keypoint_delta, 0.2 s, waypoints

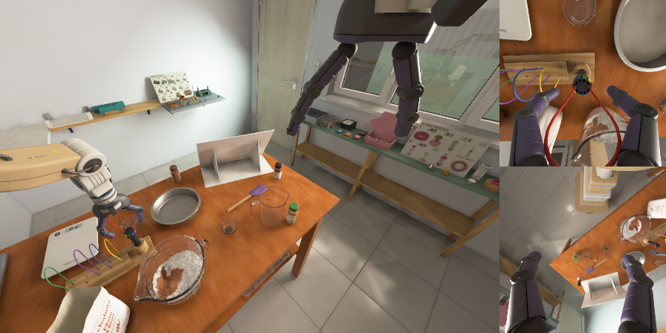R 133 111 230, 0 100 0, -100 0 3, 126, tips 0 -74 146, 0 74 147. L -428 558 376, 0 100 1, 76 0 65, 76, tips 0 47 146, 0 -46 147. Base. Head 1 38. Camera 725, 0 62 79, 100 0 0

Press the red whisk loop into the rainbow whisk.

R500500501i500500500 L500505500503500502496500496t500501500i500499500 B500500500
